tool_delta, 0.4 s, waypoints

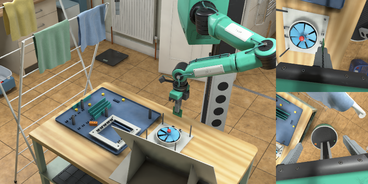R -109 721 1817, 0 100 0, -6 0 100, 110. L 196 1022 1307, -1 100 0, 59 0 81, 2. Base. Camera 2018, 0 58 82, 100 -1 0

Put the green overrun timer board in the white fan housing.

R502500501 L496499508500499500498 B500500500
